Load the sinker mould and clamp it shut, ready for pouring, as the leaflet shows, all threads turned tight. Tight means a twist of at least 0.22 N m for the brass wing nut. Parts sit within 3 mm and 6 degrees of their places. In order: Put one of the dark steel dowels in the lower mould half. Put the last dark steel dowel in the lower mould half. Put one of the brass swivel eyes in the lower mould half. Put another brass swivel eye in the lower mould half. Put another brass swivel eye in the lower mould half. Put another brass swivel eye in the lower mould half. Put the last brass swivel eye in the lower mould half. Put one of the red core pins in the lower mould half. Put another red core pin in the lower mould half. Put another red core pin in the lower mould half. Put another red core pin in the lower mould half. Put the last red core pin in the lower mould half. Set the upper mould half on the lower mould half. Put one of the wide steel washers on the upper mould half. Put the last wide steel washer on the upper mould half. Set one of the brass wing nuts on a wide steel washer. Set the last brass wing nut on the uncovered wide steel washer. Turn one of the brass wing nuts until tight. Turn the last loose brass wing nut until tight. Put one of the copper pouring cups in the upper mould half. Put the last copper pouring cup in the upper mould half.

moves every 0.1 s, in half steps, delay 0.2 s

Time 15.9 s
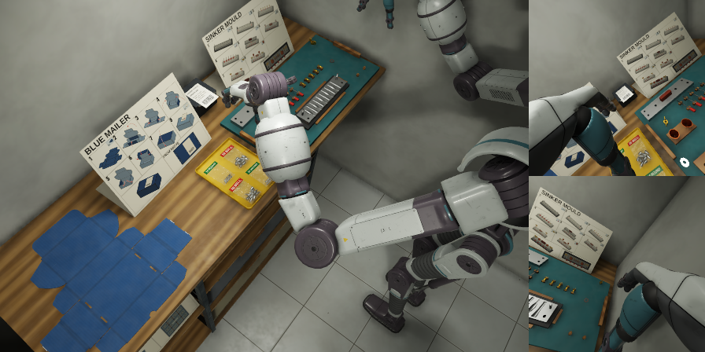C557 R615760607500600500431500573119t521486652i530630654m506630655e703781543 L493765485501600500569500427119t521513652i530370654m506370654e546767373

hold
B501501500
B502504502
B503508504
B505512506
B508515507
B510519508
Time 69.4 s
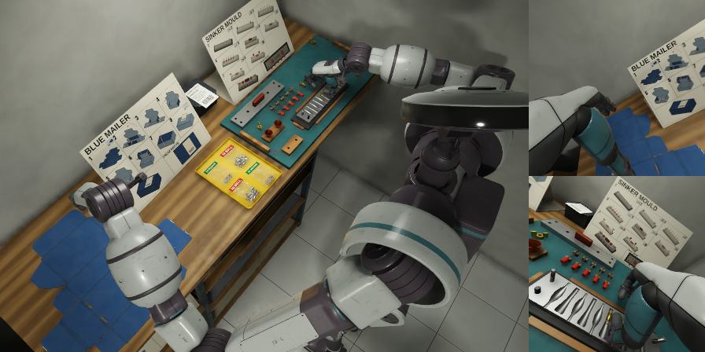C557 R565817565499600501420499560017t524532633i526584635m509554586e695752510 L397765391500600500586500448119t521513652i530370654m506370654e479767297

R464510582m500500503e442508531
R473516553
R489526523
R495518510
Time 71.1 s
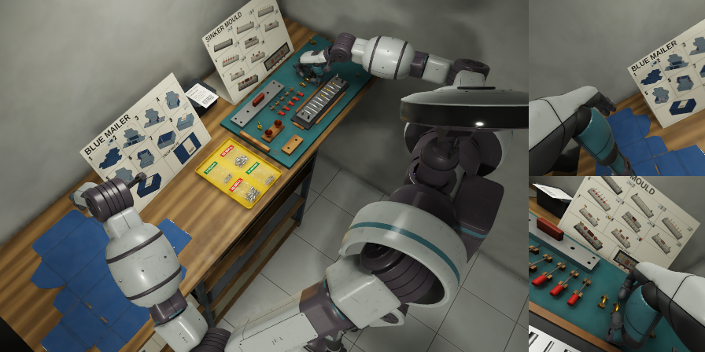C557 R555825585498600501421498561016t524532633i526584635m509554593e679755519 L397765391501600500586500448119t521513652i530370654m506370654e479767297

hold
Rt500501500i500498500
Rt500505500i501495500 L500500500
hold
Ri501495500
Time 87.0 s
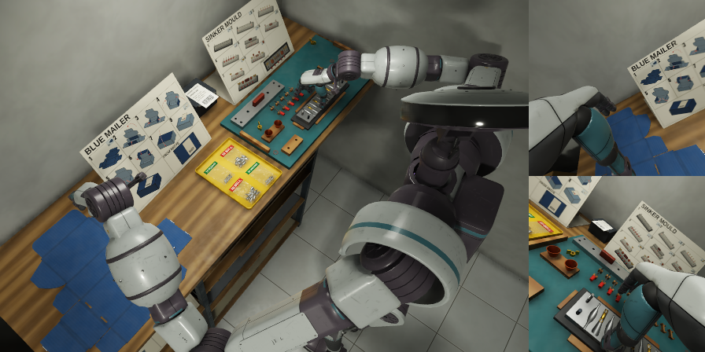C557 R553812547500600505411498546061t521503653i521614657m509554593e690744517 L397765391501600500586500448119t521513652i530370654m506370654e479767297

R495500518508452500500t500510500i500493500
R495500520510450503500t500509500i500490500
R497500520510450503500t500508500i500490500
R499500520508450504500t500508500i500490500
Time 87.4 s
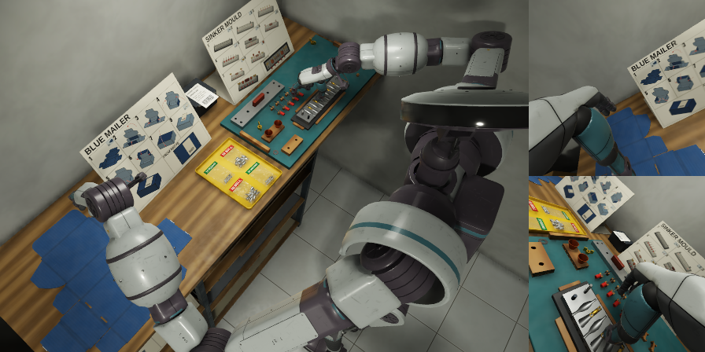C557 R552812551498599511401497514045t521516654i521608655m509554593e687728525 L397765391500600500586500448119t521513652i530370654m506370654e479767297

R497500520508450504500t500508500i500490500
R497502520508452506500t500509500i501489500
R497504520508452506500t500509500i501489500
R495504520508452506500t500510500i501489500
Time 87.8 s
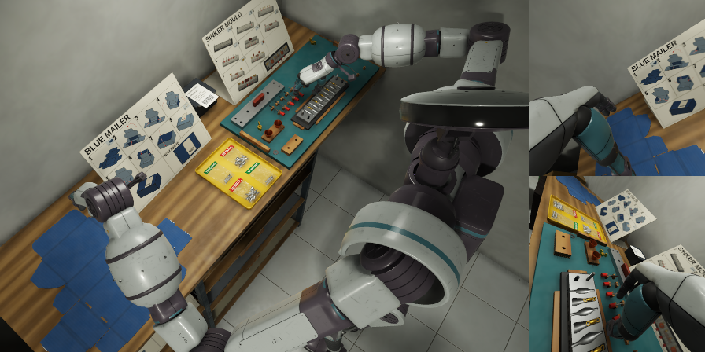C557 R551812556490598517403495476028t521526654i521595655m509554593e684726527 L397765391501600500586500448119t521513652i530370654m506370654e479767297

R495506520506454506500t500509500i501489500
R495508520504458506500t500503500i501494500
R497510520504464504500t500503500i501494500
R497512516504470502500t500504499i500496499m500500499
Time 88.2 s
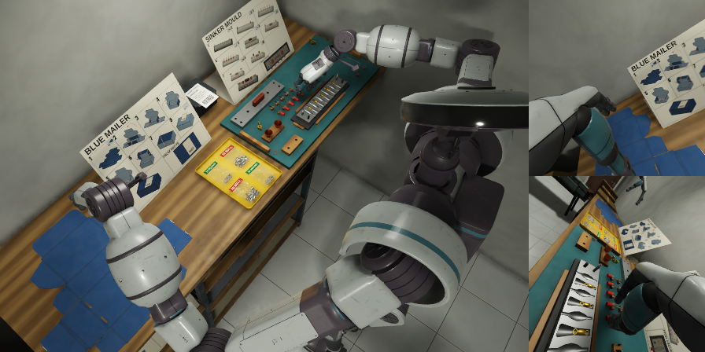C557 R550813560479596517418492444009t521538654i523581655m509554593e681741524 L397765391500600500586500448119t521513652i530370654m506370654e479767297

R497516510502482502500t500501500i500498500m499500500
R498518504
R500512502t500499500m500500501
R500504500
